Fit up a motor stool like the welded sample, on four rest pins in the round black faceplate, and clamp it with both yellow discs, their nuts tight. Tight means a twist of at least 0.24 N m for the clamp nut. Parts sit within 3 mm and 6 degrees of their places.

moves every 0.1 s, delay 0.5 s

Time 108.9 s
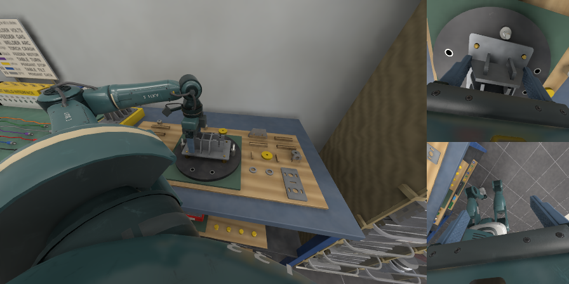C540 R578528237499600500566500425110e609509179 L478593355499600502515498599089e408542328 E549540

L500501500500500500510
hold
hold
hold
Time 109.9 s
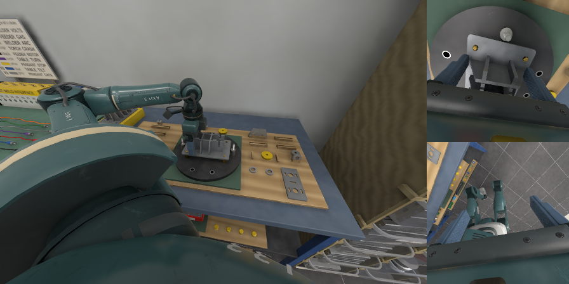C540 R578528237499600500566500425110e609509179 L478595355499600502515498599099e408542328 E549540

L537477515500477500500
L549493520499470500500
L553503522500467500500e550494528
L555508522500466500500e550494524
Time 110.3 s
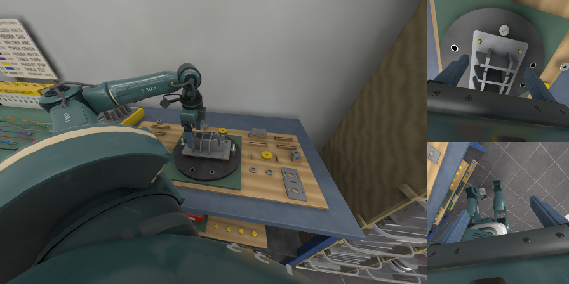C540 R578528237499600500566500425110e609509179 L479583355500600502514498599099e409542328 E549540

L555508522500465500500
L554509522500465500505
L554509523501466499504
L555509523501466499500
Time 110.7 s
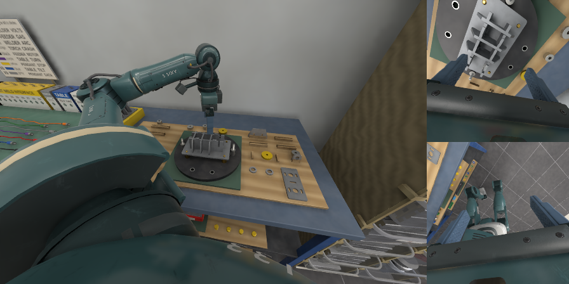C540 R578528237499600500566500425110e609509179 L494575361499600501480499598103e422541339 E549540

L554508523501466499500
L554509523501466499500
L551510522501467500500
L541517517501474500500
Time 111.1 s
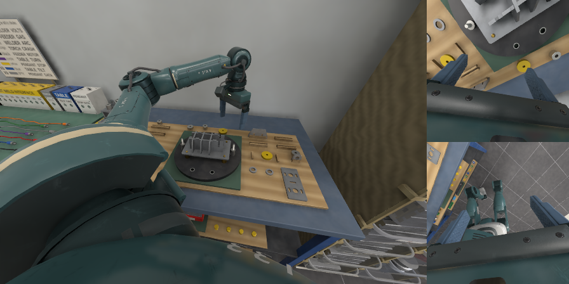C540 R578528237499600500566500425110e609509179 L517578371499600500435500576107e445539348 E549540

L528524512501482499500
L513526507501491499500
L504523503
L500514501
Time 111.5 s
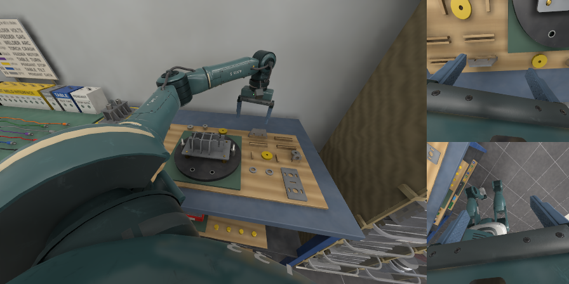C540 R578528237500600500566500425110e609509179 L539581380500600499407500537107e469539350 E549540

hold
hold
hold
L500510501500500500492
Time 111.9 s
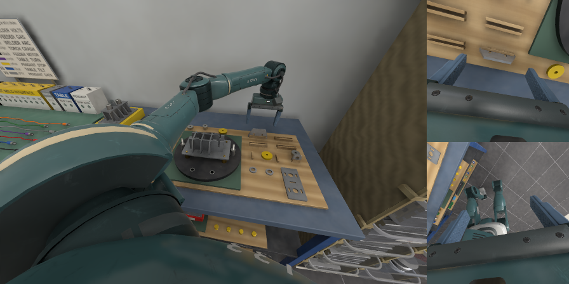C540 R578528237499600500566500425110e609509179 L549590384500600499401500515107e484541347 E549540

L500521501
L500529501
L500530501
L500525500
L500517500
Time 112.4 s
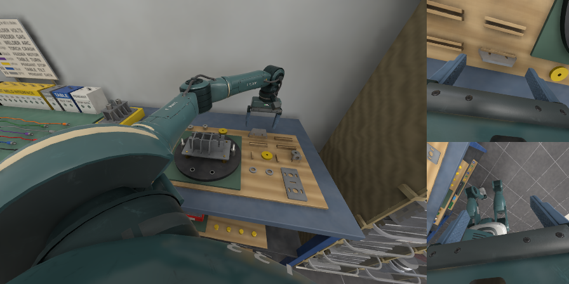C540 R578528237499600500566500425110e609509179 L549592385501600500401501515107e484543347 E549540

L500509500
hold
hold
L500500500500500500480
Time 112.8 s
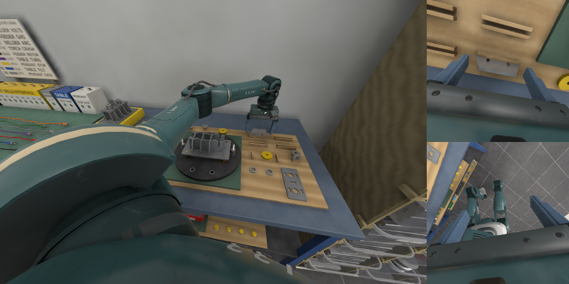C540 R578528237499600500566500425110e609509179 L549603385501600500401501515099e484548347 E549540

hold
hold
hold
hold
